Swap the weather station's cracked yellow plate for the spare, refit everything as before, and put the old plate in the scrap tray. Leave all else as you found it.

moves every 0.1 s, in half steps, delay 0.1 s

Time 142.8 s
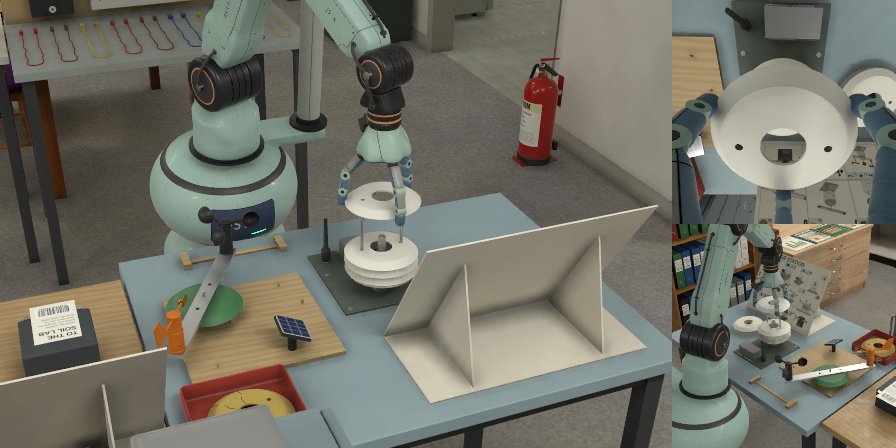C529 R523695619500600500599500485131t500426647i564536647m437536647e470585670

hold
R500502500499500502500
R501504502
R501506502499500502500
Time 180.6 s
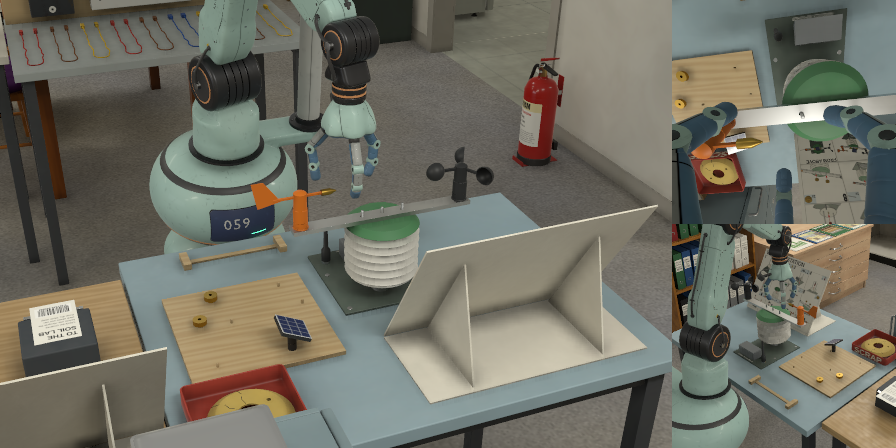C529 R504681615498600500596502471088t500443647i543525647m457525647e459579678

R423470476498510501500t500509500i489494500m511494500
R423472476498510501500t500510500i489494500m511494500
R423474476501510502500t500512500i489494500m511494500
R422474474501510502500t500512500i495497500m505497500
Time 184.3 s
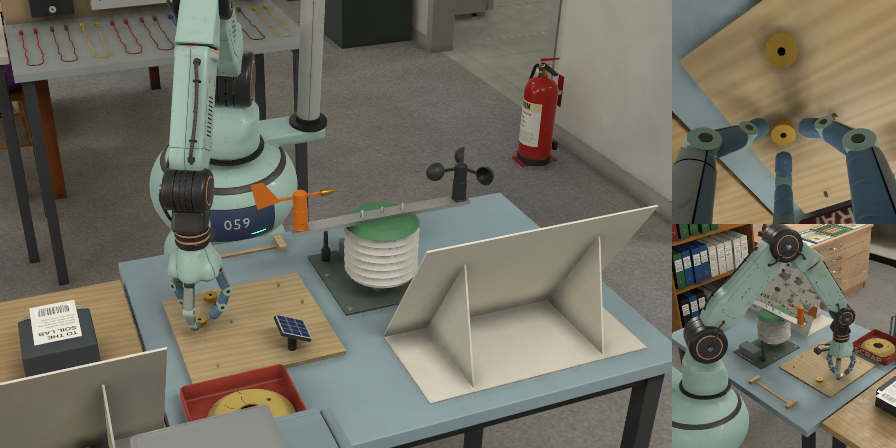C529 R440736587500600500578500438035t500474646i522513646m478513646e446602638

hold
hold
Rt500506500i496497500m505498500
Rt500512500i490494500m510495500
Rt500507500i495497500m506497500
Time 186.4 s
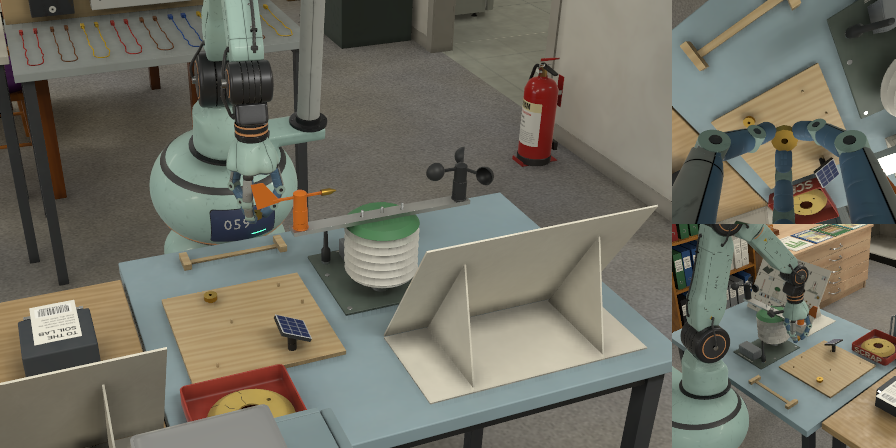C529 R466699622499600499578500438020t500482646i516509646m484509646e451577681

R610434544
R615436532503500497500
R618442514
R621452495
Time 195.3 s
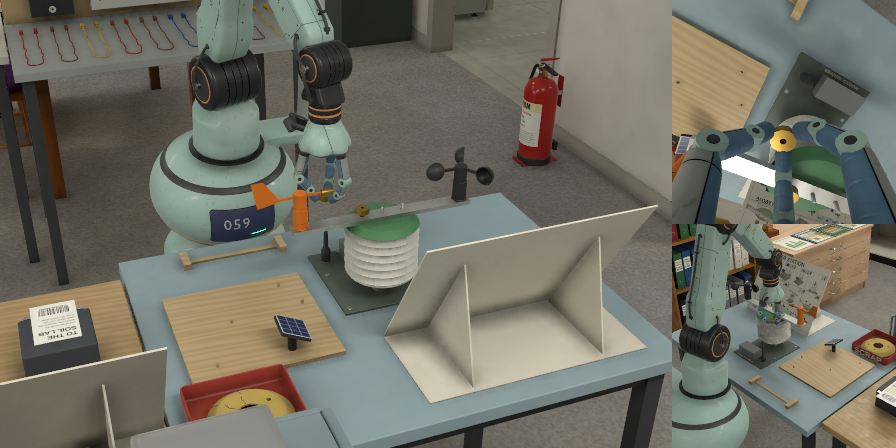C529 R499695630499600499595501531020t500481645i516509645m485508645e457577682

R625464477i493494496
R612490470
R593512469501500498500
R555528480
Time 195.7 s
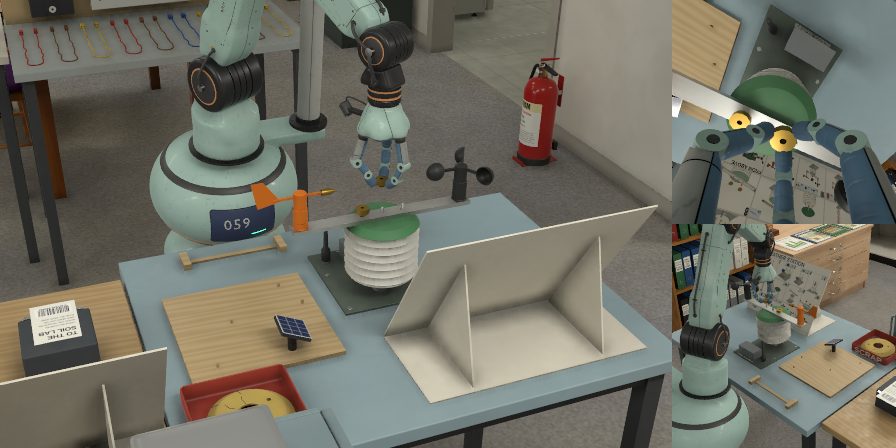C529 R525687626499600499595501531020t500481645i516508645m485508645e468582675

R519532493
R499520498
hold
R500500500
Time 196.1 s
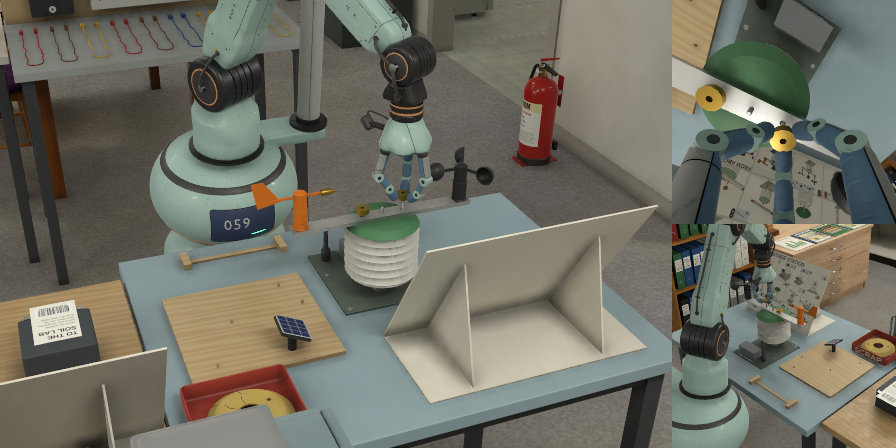C529 R532693623500600500595500531020t500481645i516508645m485508645e474586671

hold
hold
R500504500i493495497m506495497
R500508500
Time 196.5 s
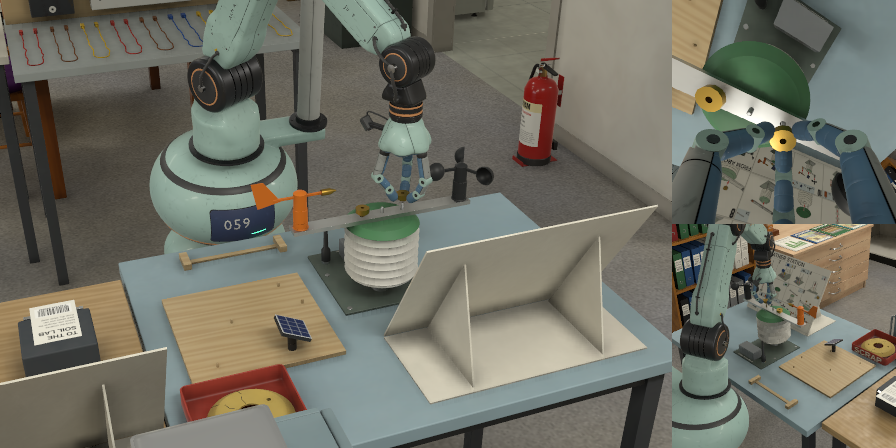C529 R532693623500600500595500531020t500481645i516508645m485508645e474586671

R500508500
R500506500
R500508500
R500508500
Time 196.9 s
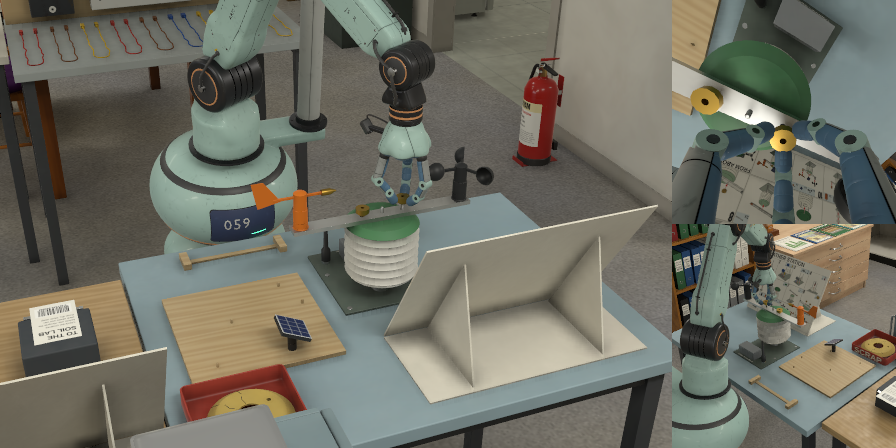C529 R532695623500600500595500531020t500481645i516508646m485508645e475586670

R500508500
R500508500
hold
hold
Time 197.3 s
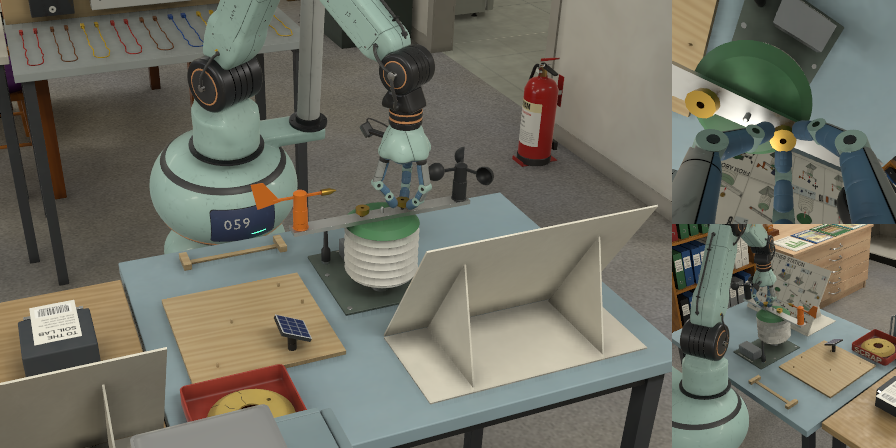C529 R532697623500600500595500531020t500481645i516508646m485508645e475587670

hold
Rt500504498i496497498m503497498
Rt500499500i499500500m501500500
Rt500498500i502501500m498501500
Rt500498500
hold
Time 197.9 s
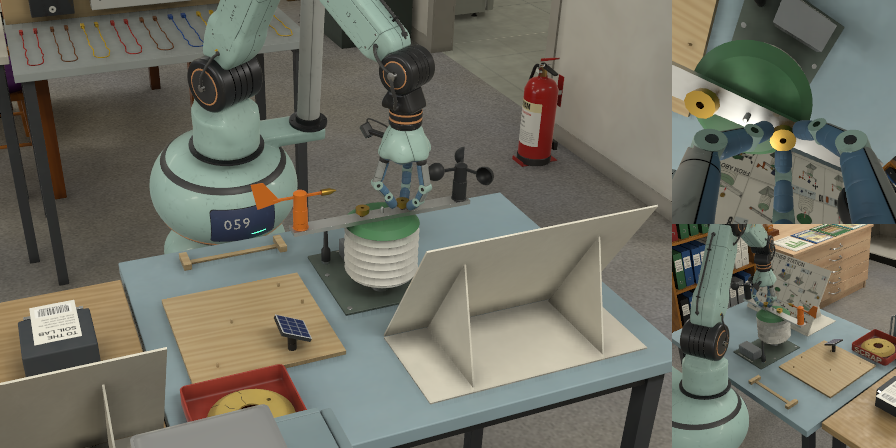C529 R532697623500600500595500531023t500480646i517509646m483509646e475587670

hold
R500496500t500501500
R500486500
R500480500
R501478502t500499500i501501500m499501500
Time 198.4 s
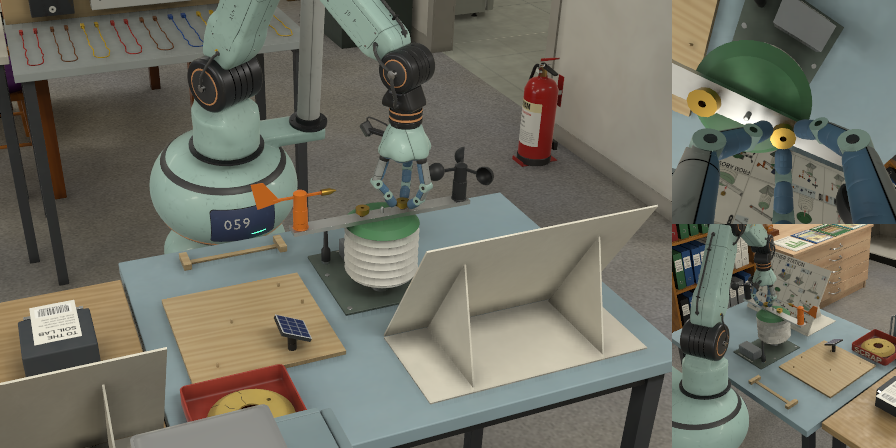C529 R532695623500600500595500531025t500479646i518510646m483509645e475586670

R501482502t500498501i502502501m498502501
R500492500
Rt500498501m498502501
hold
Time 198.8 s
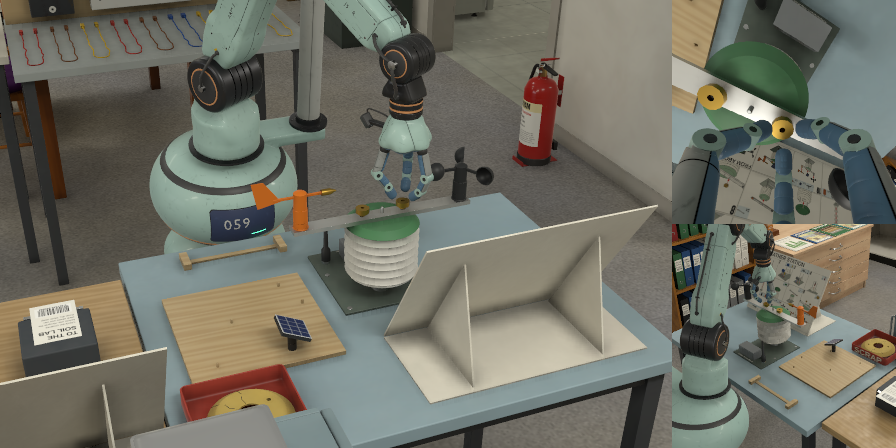C529 R532692623500600500595500531028t500478646i520511647m481511646e474585671

hold
R503492495501500498500t500510500i491495500m509495500
R509486489t500504499i495497498m504497498
R521484479502500493500t500504500i496498500m503498500
R531490470504500491500t500505500i496498500m504498500
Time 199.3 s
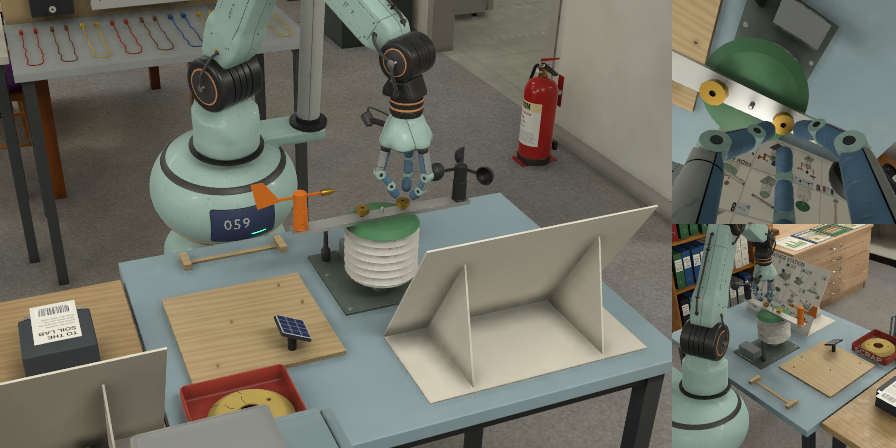C529 R533690622501600500595499531019t500483647i515509647m485509646e474586671

R526512474502500493500t500504500m502499501
R515536485501500496500t500504500m504498500
R507536494t500503499i495497498m504498498
R502526499t500508496i490494494m510494494
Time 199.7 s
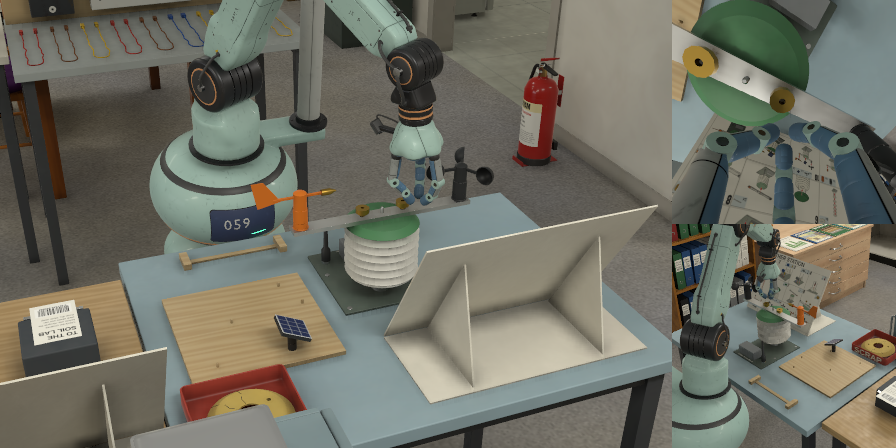C529 R538693617506600502595493531012t500486646i512507647m487507646e477589667

R500514500t500502499i496498498m503498499
Rt500505498i493496496m506496497
hold
Rt500496501i504502502m496502502
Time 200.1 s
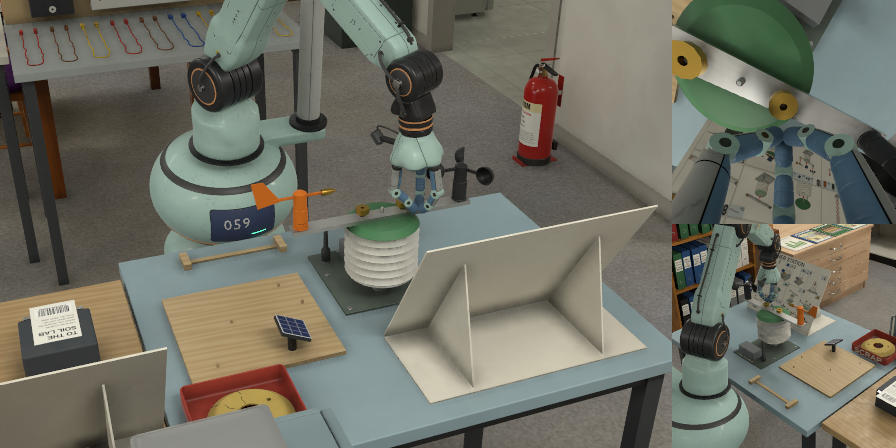C529 R539696617507600502595493531000t500491645i506503644m493504644e478590666

Rt500496502i505503503m496503503
R493500498
R473502491
R457502489
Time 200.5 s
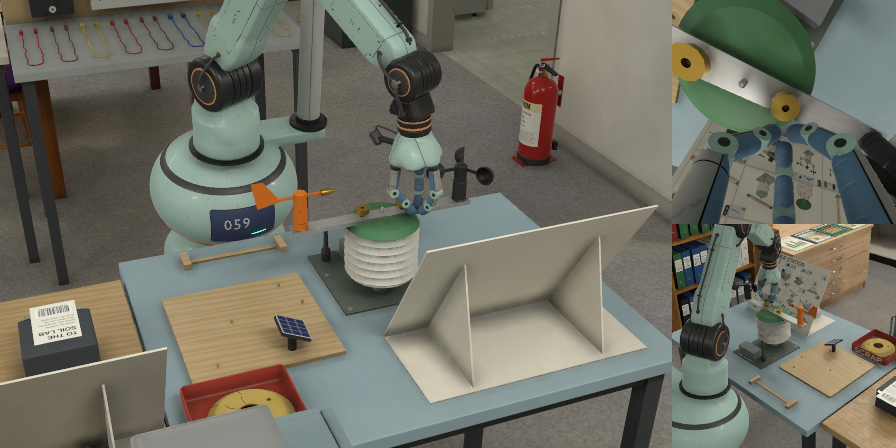C529 R537696617507600502595493531008t500488646i510506646m489506646e478590666

R453500497
R453496511
R454488528i505496501
R468488540i508498503
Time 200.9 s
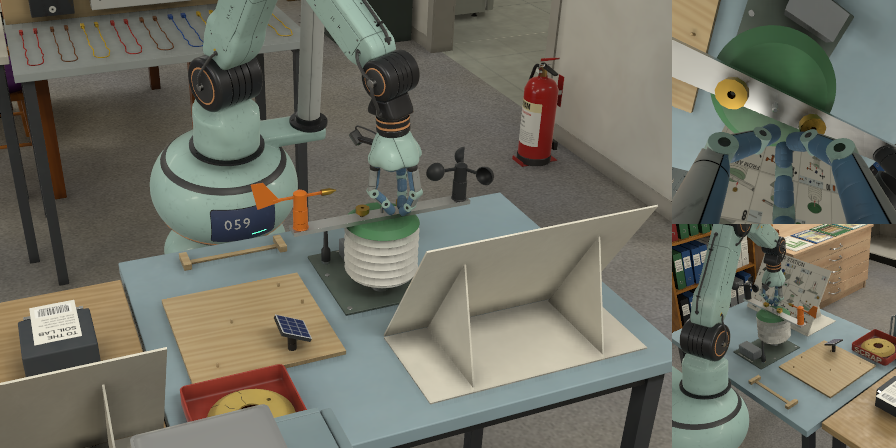C529 R528696617507600502595493531007t500487647i504508644m489506647e473587667

R486504547i505498502
R503516547i502499501
R520512540i500499500
R536506533
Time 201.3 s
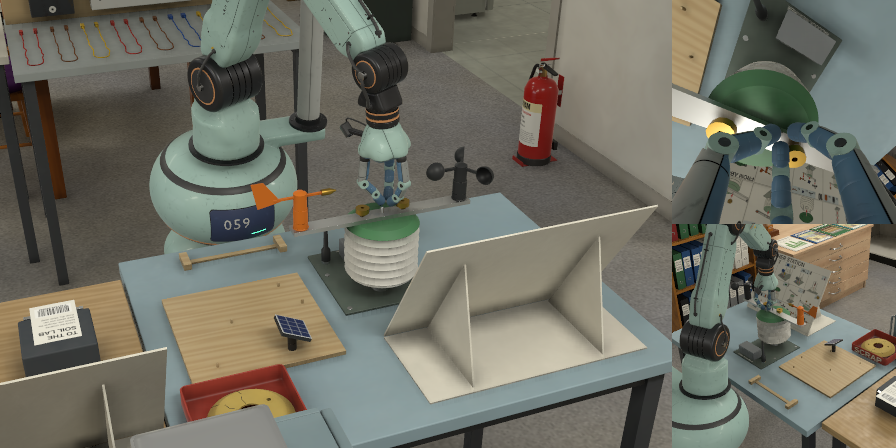C529 R525696626507600502595493531009t500488646i512506647m488501645e469583673

R547504520m500509502
R553504504502498499500m497511504
R550504486m495509504
R539500475m498501501
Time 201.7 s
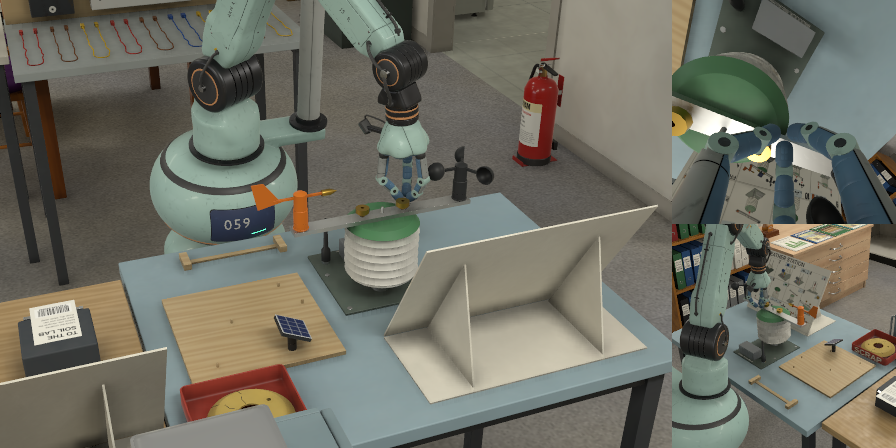C529 R535697630506600502595493532009t500487647i511506647m490507646e473585673

R527498463m500499500
R514500453
R494502450t500496502m501498500
R477502457
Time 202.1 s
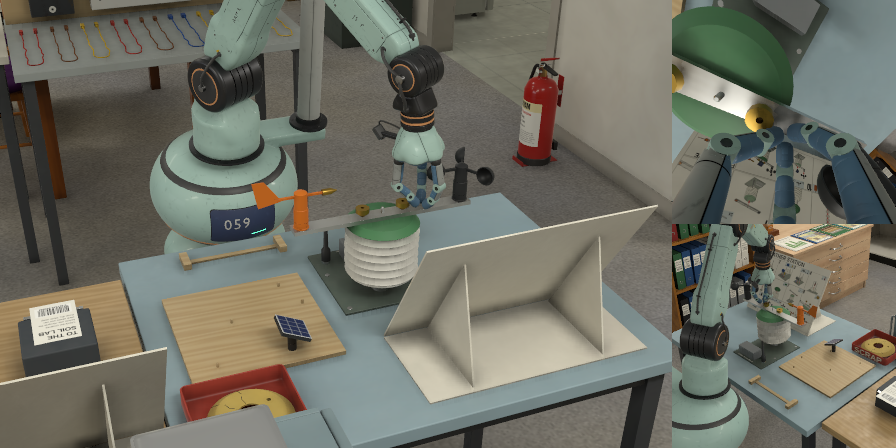C529 R540697622506600503595493532008t500490645i511506647m489507647e478589668

R468498468m500499500
R461500480
R457500494
R453496511i502497500
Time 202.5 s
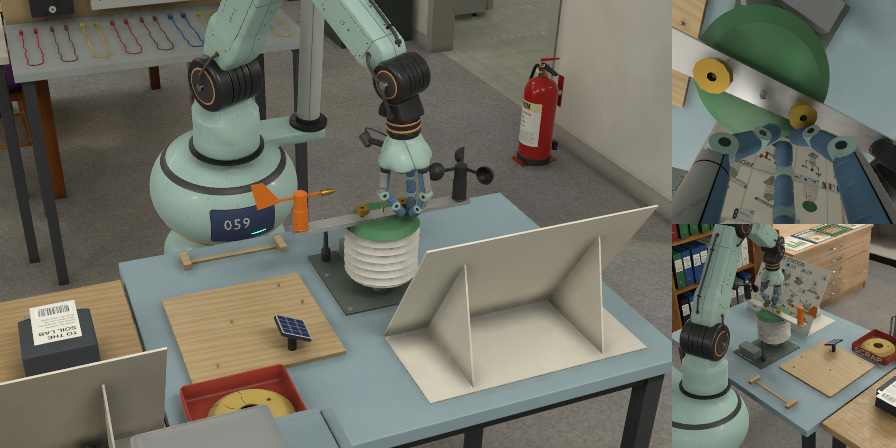C529 R533697615507600503595492532009t500487647i507511646m489506647e475589666

R456486529i505497501
R468486540i508498503
R486504546i504499501
R503518547t500501499i501499500
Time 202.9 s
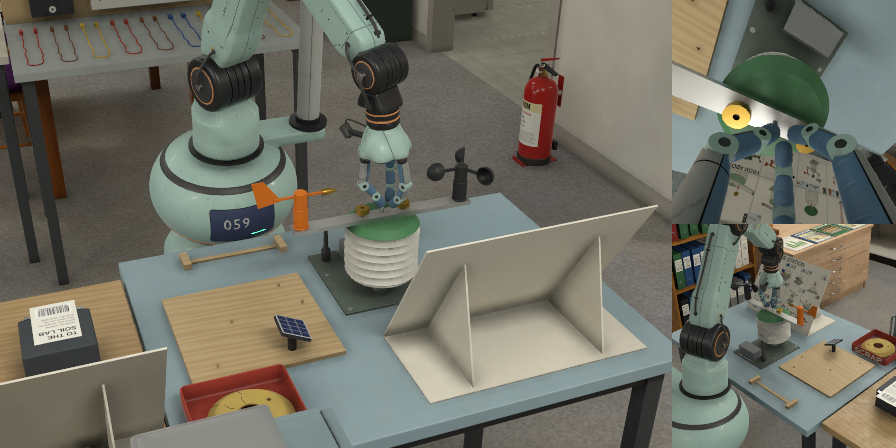C529 R525694622507600502595492532009t500487647i510507647m489506647e469584671

R522512542t500501500
R536504531
R547504518m499509502
R551504504m496511504
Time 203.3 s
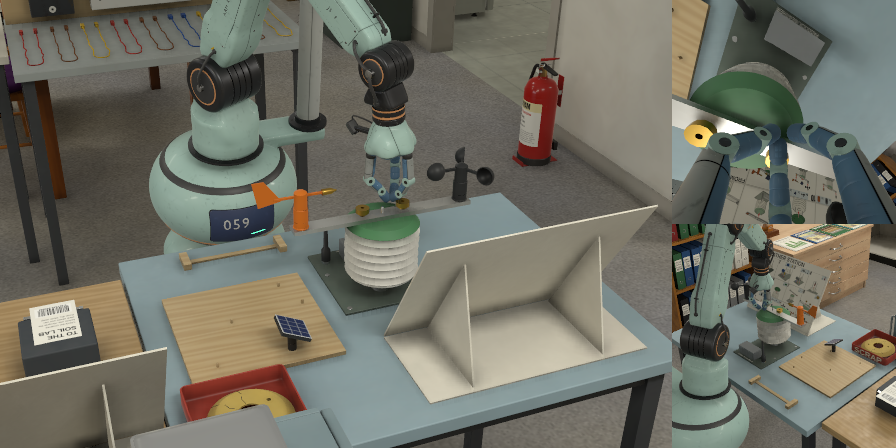C529 R529696630507600502595493532006t500487647i511506647m493499644e470583673

R549504488m494509504
R539500475m498502501
R527498463m500499500
R514498453t500498500
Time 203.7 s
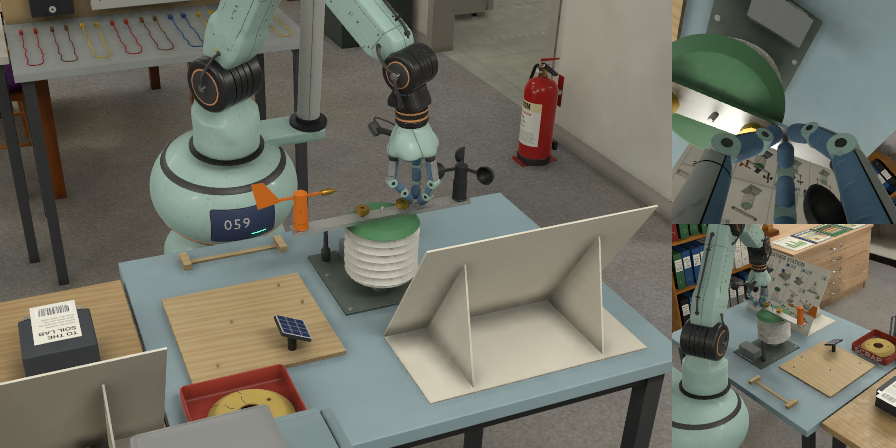C529 R539697627507600503595493532008t500490646i511506647m488508647e476587670

R494502450t500496501m501498499
R477502457t500495501
R468500468t500497501
R461500480t500500501
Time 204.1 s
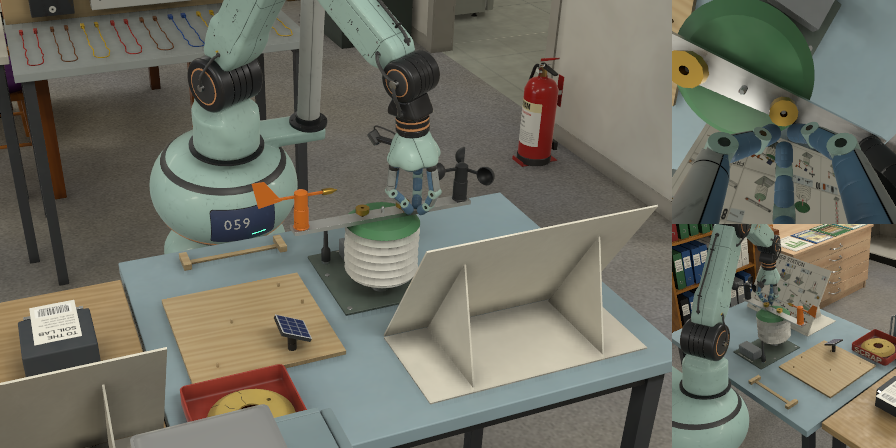C529 R537697617507600503595493532009t500487646i511506647m489506647e477589666

R455498494t500501500
R453494511
R456486527i504497501
R468486540i507498502
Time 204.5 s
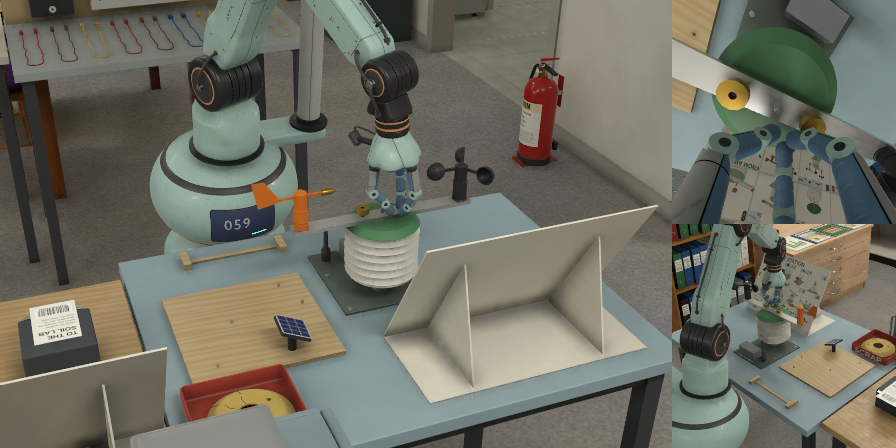C529 R527696617507600503595492532007t500488647i507507645m489506646e472587667

R486504546i503499501
R505516546
R522512540
R534506532
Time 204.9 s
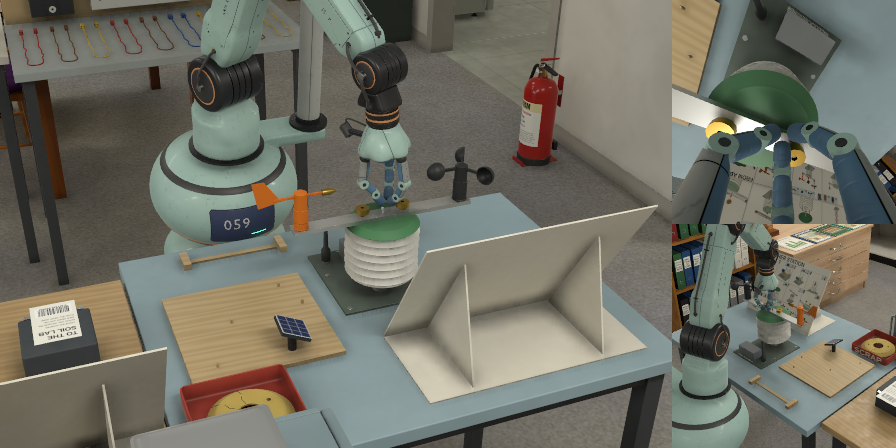C529 R525696626507600502595493532008t500488647i511506647m490501645e469583673

R545504520i499500500m498506503
R551504504m495508504
R548504486m495507504
R539500475m499502501
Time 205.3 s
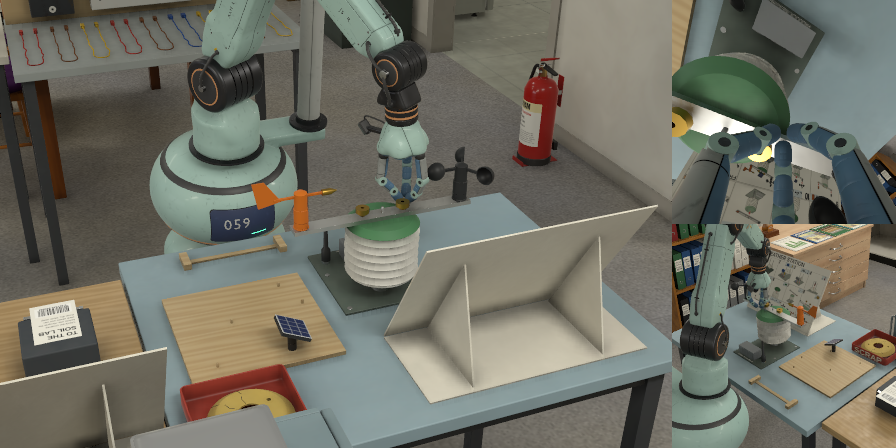C529 R535697630507600502595493532009t500487647i511506647m489506647e473585672

R527498463m501500500
R515500450
R501502444t500496502m501499499
R491502455t500495502
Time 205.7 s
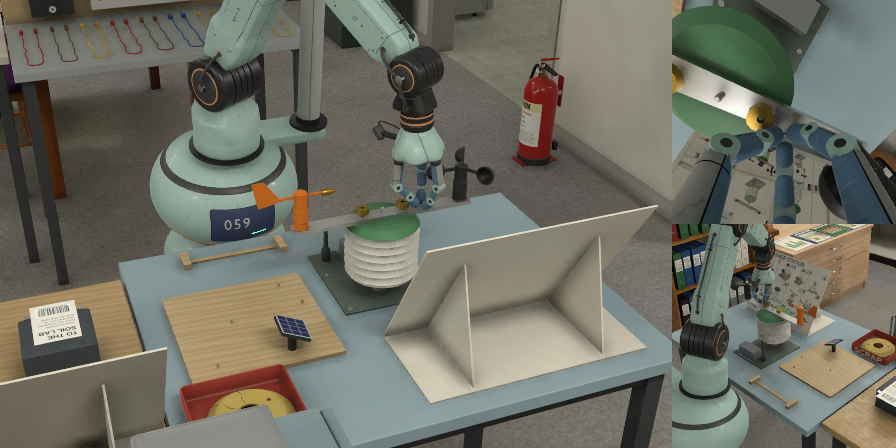C529 R540697621506600503595493532008t500489646i511506647m489507647e478589668

R493498477t500499501
hold
Rt500501500
hold
R493502498
